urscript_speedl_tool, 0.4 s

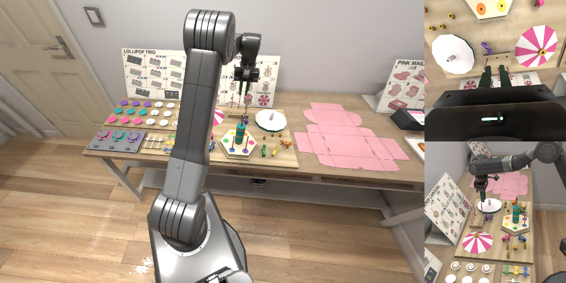R 157 483 722, 0 100 0, -99 0 13, 18. Camera 685, 0 77 64, 100 0 0

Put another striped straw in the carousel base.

speedl(in_tool([-0.057, -0.074, 0.043, 0.00, 0.00, 0.00]), a=5)
rq_move(213)
